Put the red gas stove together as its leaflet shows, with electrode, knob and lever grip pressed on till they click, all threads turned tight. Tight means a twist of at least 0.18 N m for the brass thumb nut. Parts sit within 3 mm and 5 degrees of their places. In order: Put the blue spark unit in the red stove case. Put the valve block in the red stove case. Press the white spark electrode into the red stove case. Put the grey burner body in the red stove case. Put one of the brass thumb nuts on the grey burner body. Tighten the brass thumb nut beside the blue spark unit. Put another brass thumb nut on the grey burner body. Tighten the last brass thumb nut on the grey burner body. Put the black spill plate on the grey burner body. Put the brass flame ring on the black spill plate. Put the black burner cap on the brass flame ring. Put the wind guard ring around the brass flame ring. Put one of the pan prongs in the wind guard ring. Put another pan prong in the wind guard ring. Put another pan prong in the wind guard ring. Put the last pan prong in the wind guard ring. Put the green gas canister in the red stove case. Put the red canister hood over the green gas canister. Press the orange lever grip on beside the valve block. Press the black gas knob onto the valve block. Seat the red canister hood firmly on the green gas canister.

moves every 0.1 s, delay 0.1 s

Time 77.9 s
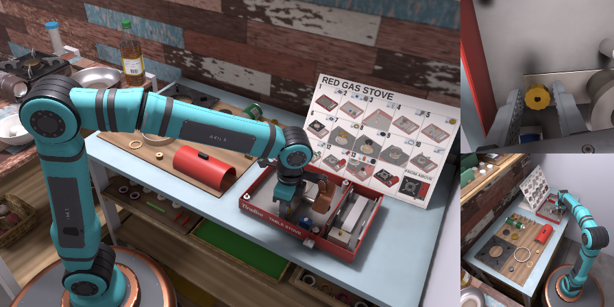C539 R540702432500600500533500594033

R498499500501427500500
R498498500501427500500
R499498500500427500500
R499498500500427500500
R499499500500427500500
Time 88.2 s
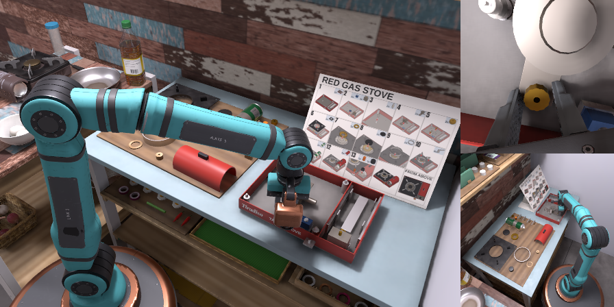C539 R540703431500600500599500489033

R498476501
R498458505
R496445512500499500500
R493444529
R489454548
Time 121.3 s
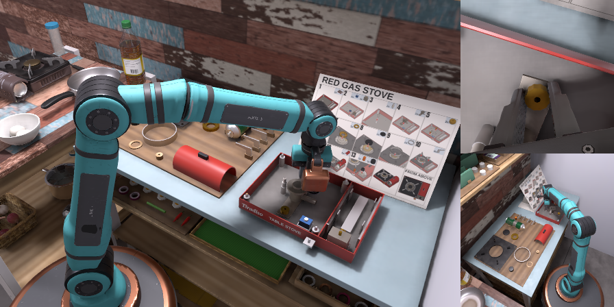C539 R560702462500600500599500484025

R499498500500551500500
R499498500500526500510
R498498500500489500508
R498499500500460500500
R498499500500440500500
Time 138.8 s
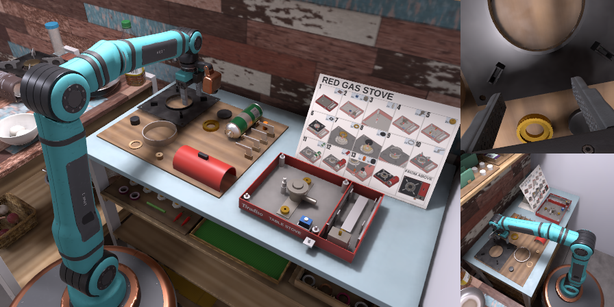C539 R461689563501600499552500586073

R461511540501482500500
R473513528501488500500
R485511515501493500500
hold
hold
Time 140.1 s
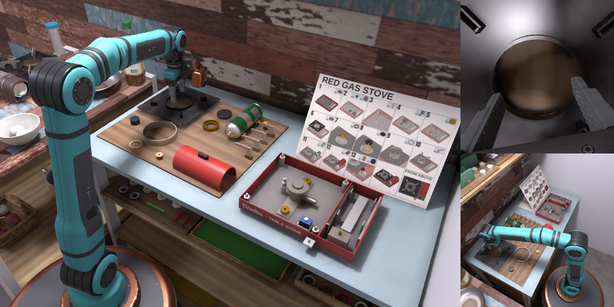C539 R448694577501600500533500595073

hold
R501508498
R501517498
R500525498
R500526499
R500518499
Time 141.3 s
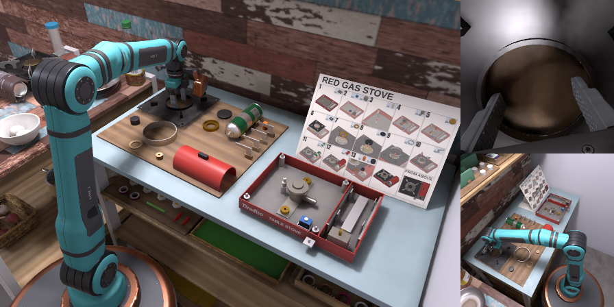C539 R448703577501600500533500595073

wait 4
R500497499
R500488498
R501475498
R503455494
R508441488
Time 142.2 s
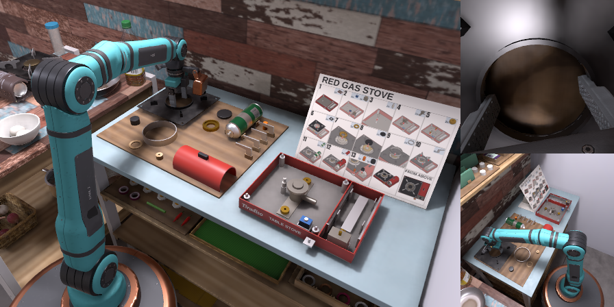C539 R448701577500600500533500595087

R518437475
R528442461
R539459448
R546474439
R549487435
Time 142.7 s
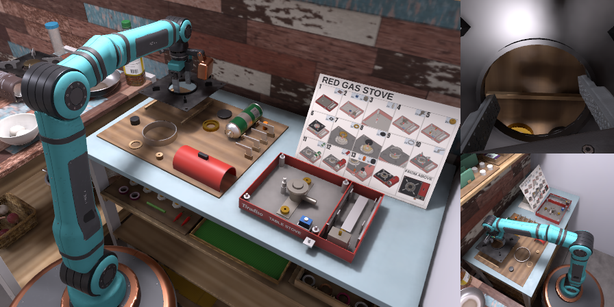C539 R454681569500600500533500595087

R551493433
R551495432
R551496431
R551496431
R551496431
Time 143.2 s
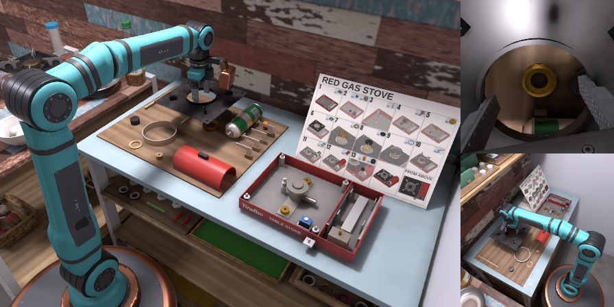C539 R476677541500600501532499595087

R552497432
R552496432
R552496432
R551497431
R551497431
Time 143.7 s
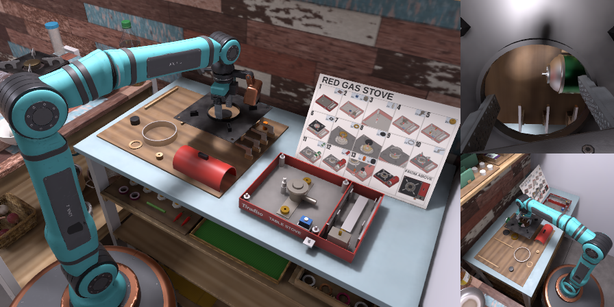C539 R497675514500600501532499595087

R551497431
R552497432
R552497432
R552497432
R551496432
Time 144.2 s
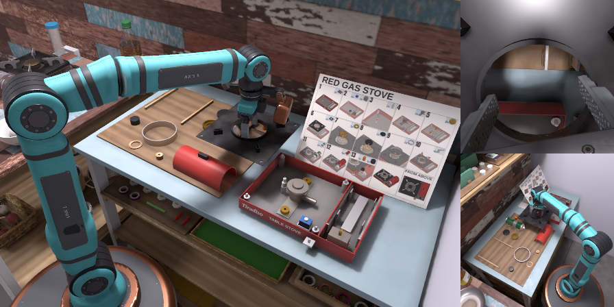C539 R518675488500600501532499595087

R551496432
R551498433
R548503436
R544509441
R535517453
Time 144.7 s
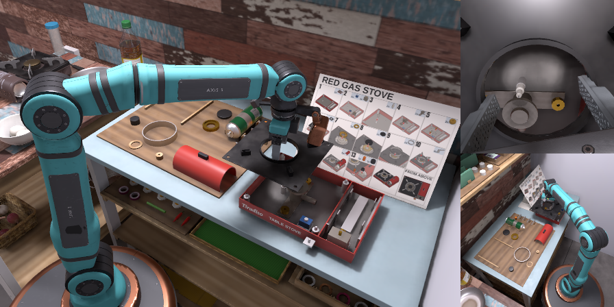C539 R537674464500600501532499595087

R525522465
R516527477
R510529485
R506529492
R503527495
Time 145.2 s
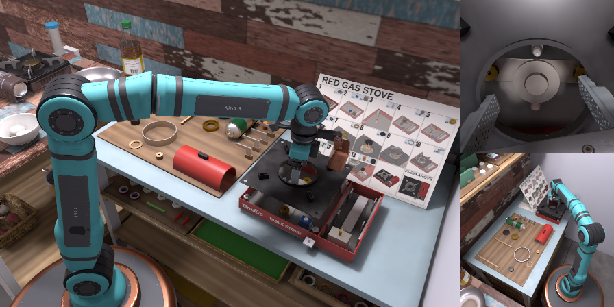C539 R549683447500600501533499595087

R501518498
hold
hold
hold
hold
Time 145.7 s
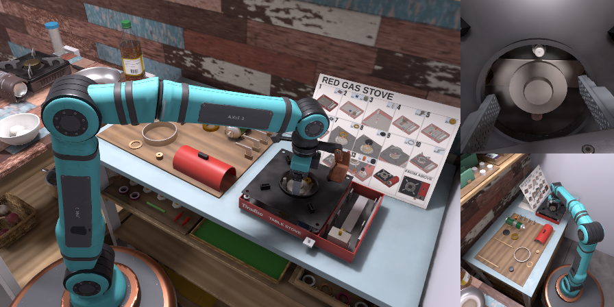C539 R550691446500600500533500595087

R498503500
R498508501
R498512501500499500500
R498512501
R498508500
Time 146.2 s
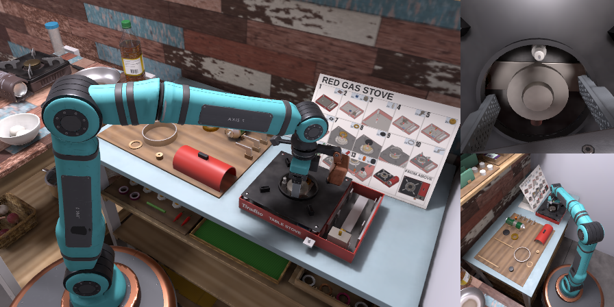C539 R550694447500600500532500595087

hold
R499500500
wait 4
R498499501
hold
hold
R498499501500500500491
hold
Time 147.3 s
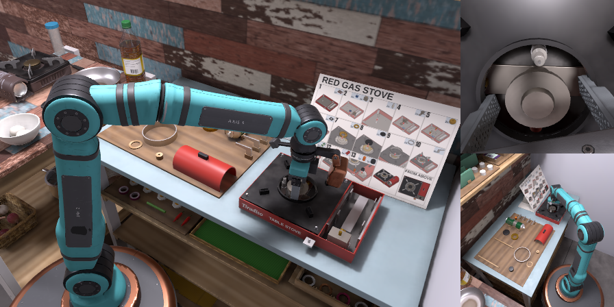C539 R550696447500600500532500595083

hold
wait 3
R499493500500500499503
R499484500
R498471501
R496459503500499500500
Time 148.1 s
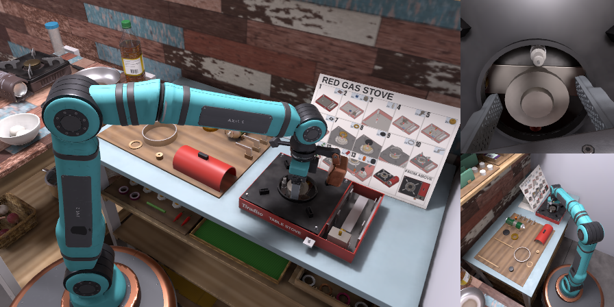C539 R550695447501600500532500595081

R488457515500495500500
R475463532500490500500
R463475550500484500500
R455487560500481500500
R452496565500479500497
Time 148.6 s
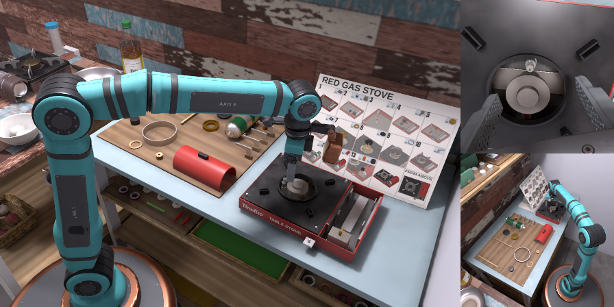C539 R544681455501600500524500597081

R450501567500479500500
R450502568500478501500
R449503568501478501500
R449503568501478501500
R449503568501478500500
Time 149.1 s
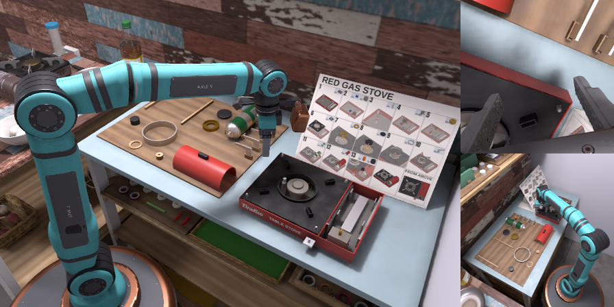C539 R525680481500600499494501600078

R449503569501478500500
R450503569501479500500
R450503569501479501500
R450503568500479501500
R450505568500478501500
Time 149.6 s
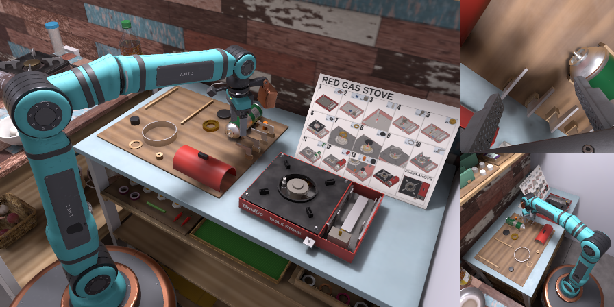C539 R505682508501600500465500594078

R451507566501479500500
R456512559501481500500
R464517548501485501500
R473522536501489501500
R481526525501492501500
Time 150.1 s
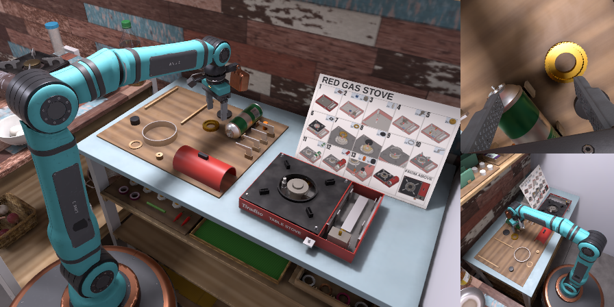C539 R487685533501600499441501581078

R488528516501495500500
R493528509500497500500
R496523505
R498514502
hold
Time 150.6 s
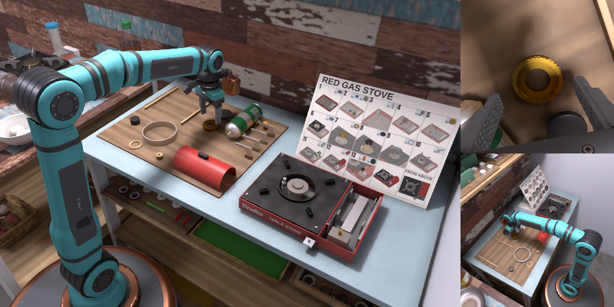C539 R482696540500600500435501576078

hold
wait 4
R500498498
hold
hold
R500499499
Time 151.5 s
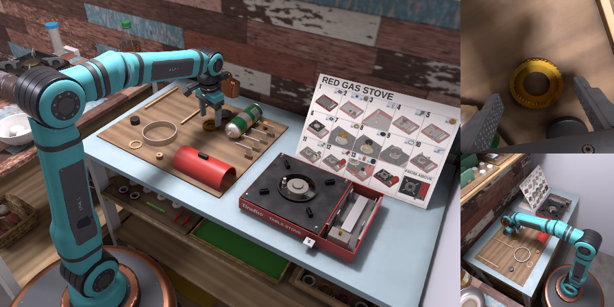C539 R482698540500600500435500576078

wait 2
R500505499
R500512499
R500517499
R499518499
R499513499
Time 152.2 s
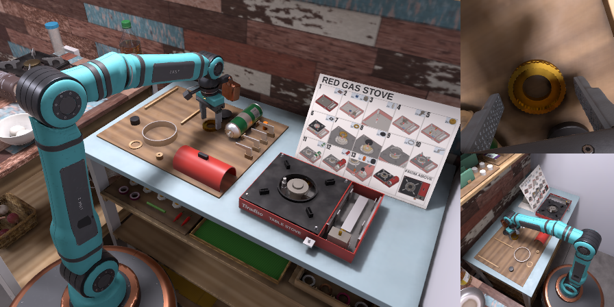C539 R482702540500600500435500576078

hold
hold
hold
hold
R499499499501500500460
R499499499501500500460
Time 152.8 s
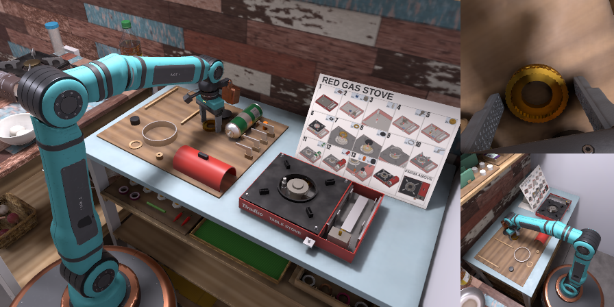C539 R482705540500600500435500576078

R500499499500500500460
R500499499500500500490
R500499499500500500490
R500499499500499500490
R500492499
R500482499500500500500
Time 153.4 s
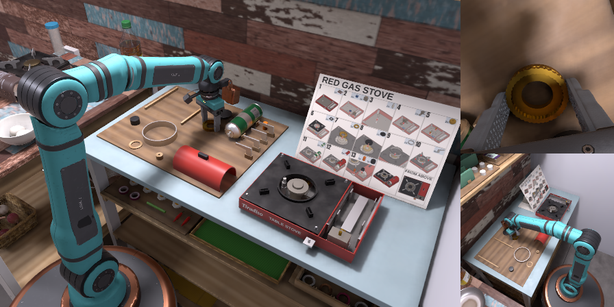C539 R482705540500600500435500576062

R502464496
R505445491
R514436479500502500500
R525437464500503500500
R535451449500504500500
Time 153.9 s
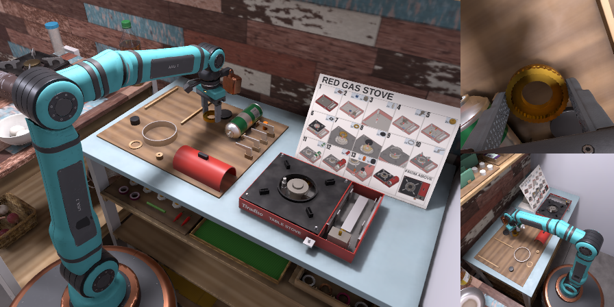C539 R484690538500600500435500576062

R543469438500505500500
R547485431500505500500
R550497429499505500500
R551502427499505499500
R551505427499506499500
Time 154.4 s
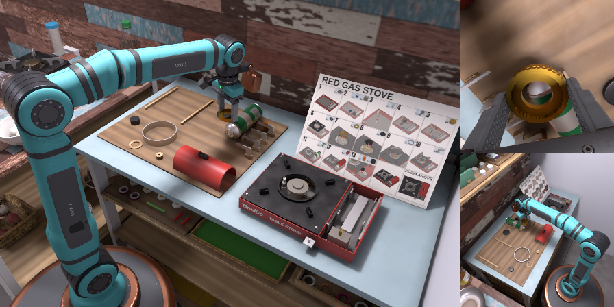C539 R500678515499600501440499580062

R551505426499506499500
R551506426499506499500
R551506427499505499500
R551506427499505500500
R551506427499505500500
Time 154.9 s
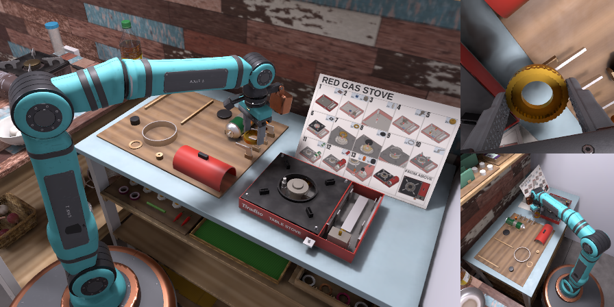C539 R521680487500600501446499584062

R552506427499506500500
R550506429499506499500
R548506432499505499500
R540508442499504499500
R530512456499503499500
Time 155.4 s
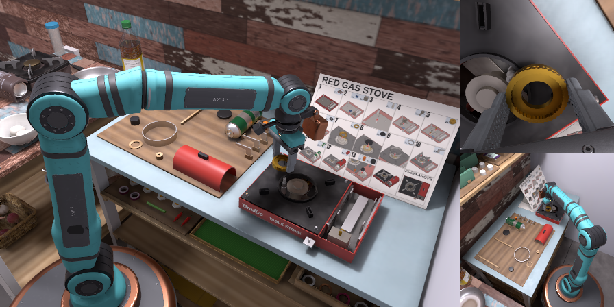C539 R542683459500600500453499588062

R519512472
R509509486
hold
hold
hold
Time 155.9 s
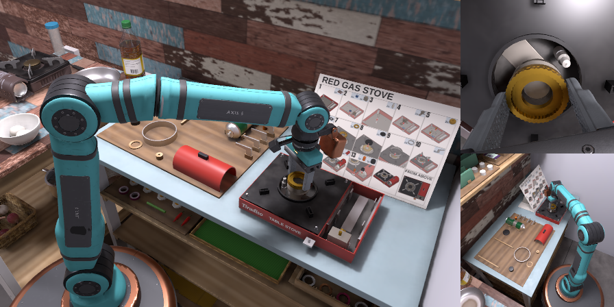C539 R550687447500600500455500589062

hold
hold
hold
R498498501
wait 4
R499502500
R498506500500500501500
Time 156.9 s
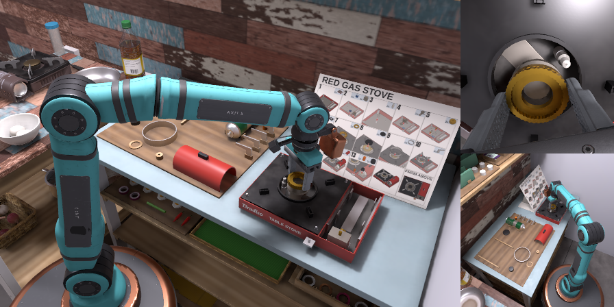C539 R550687447500600500455501589062

R498509499
R498509499
R499506500
R499503500
hold
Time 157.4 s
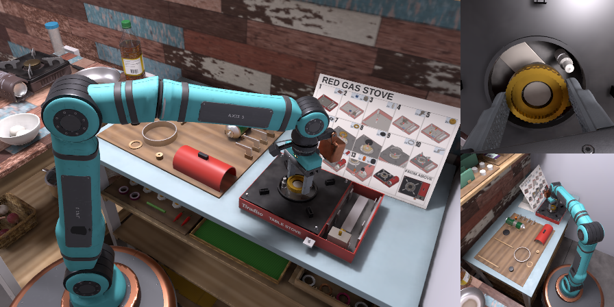C539 R550690447499600500455500589062

hold
hold
R498499500500500500510
R498499500500500500508
hold
hold
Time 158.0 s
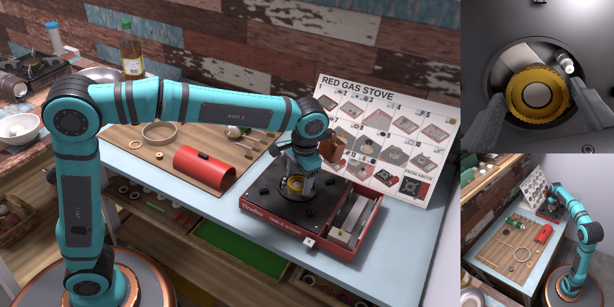C539 R550691447499600500455500589070

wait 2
R499493500
R499483500
R492476509
R480475525
R465481543
R453490555
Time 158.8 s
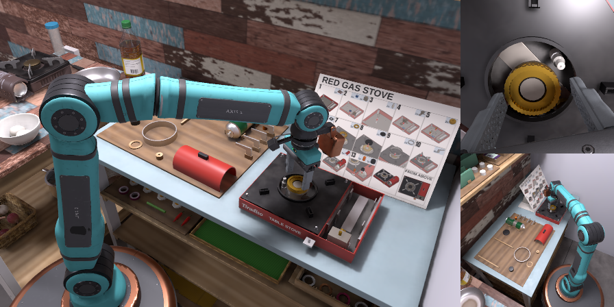C539 R548685449499600500455500589070

R446498560
R442502561
R439503561501501500503
R437503560
R435504559
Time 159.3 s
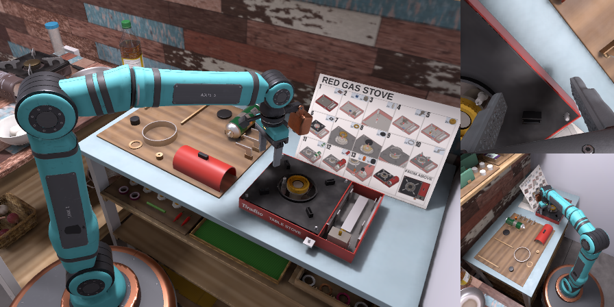C539 R528684472500600499455501589073

R434504558
R433504557
R434504557
R437504560
R441504564
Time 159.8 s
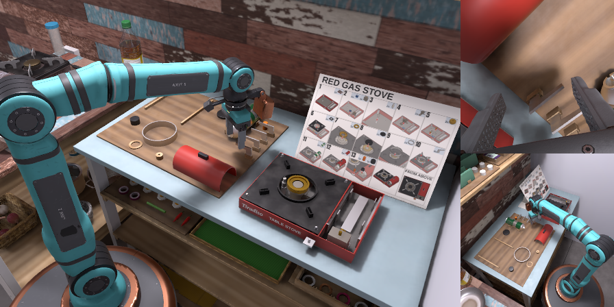C539 R502686495500600499456501590073

R449504569
R459505574
R476505579
R495504582
R513504581
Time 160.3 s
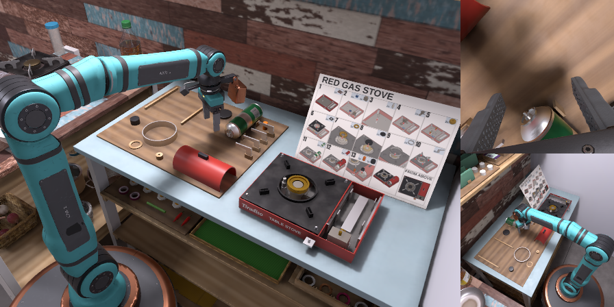C539 R483688523500600499456501590073

R525505579
R529508569
R526513556
R519518539
R512522524
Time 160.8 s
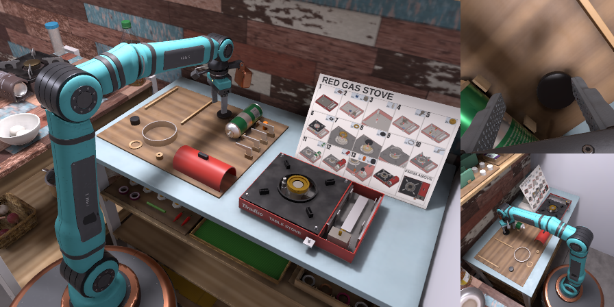C539 R491690552499600499456500590073

R506520513
R503512506
R501505502
hold
hold
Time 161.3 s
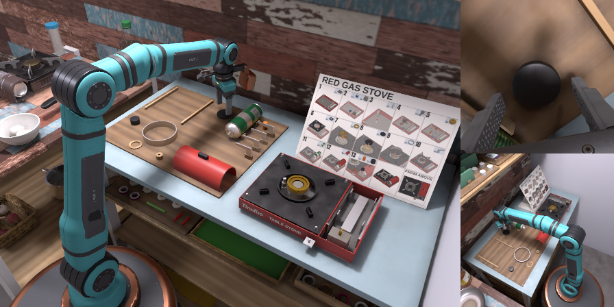C539 R494697559499600500456500590073

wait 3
R500499499
R500499498
hold
hold
R500499499
hold
hold
R500505499
R500511499
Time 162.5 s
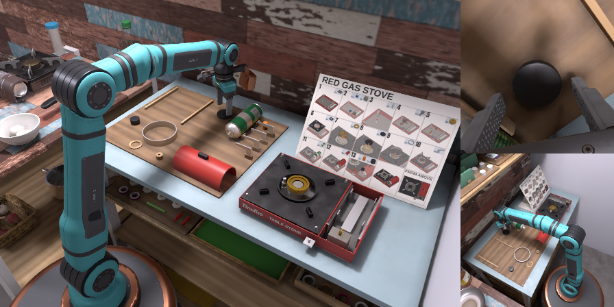C539 R494698559500600500456500590073

R500516499
R499517499
R499512499
hold
hold
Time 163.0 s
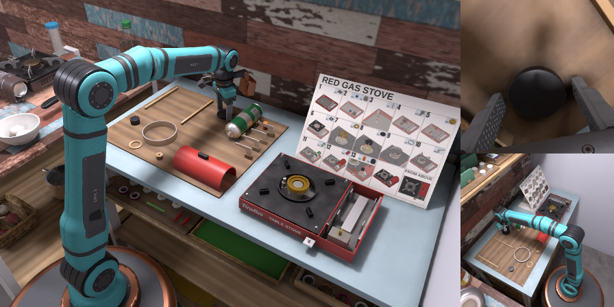C539 R494703559499600500456500590073

hold
hold
R500499499500500499460
R500499499500500499460
R499499499500500500460
R499499499500500500490
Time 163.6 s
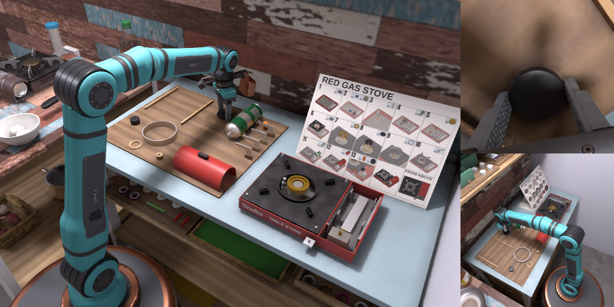C539 R494704559500600500456500590058

R499499499500500500490
R500499499500500500490
R500493499
R500482499
R500465496
R501446492
R505437479
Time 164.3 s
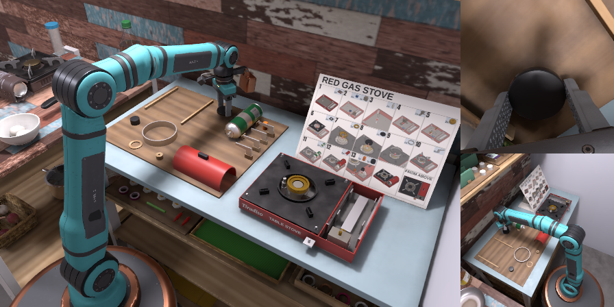C539 R494698558500600500456500590058

R510440462
R516454443
R522473430
R527488423
R530497420
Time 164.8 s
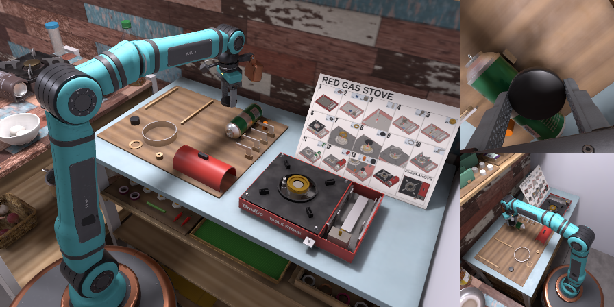C539 R500679540500600500456500590058

R533500419
R534501420
R535502420
R536502421
R537502421
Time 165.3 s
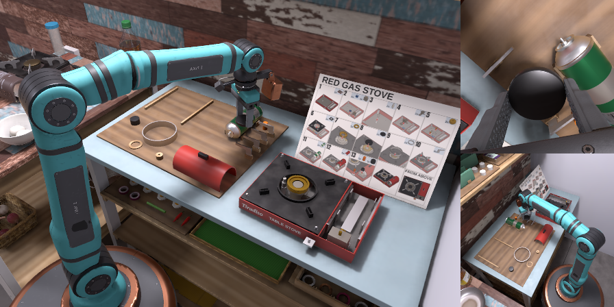C539 R512679512499600501456499590058

R538502422
R539502422499499500500
R540502422
R542501423
R543502424
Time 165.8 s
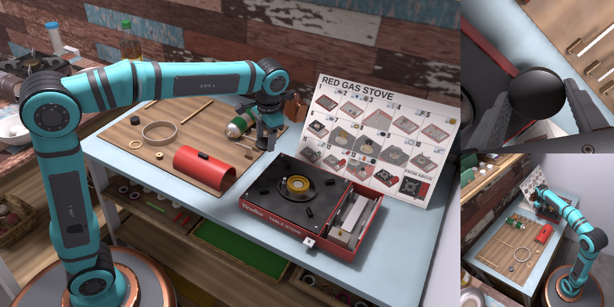C539 R529680478499600501455499590058

R544502427
R544502432
R539505443
R530509457
R518510473
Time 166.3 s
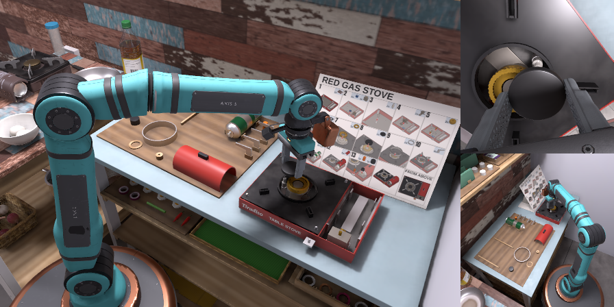C539 R547682452499600500455499589058

R509508486
R503503495500499499500
hold
hold
hold
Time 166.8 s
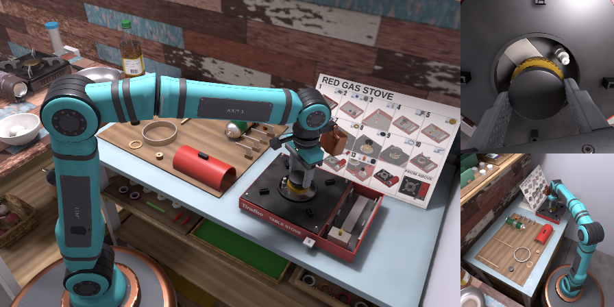C539 R550684447500600500455500589058

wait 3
R498499501
hold
hold
R498498500
hold
hold
R499502500499500501500
R499505500499500502500
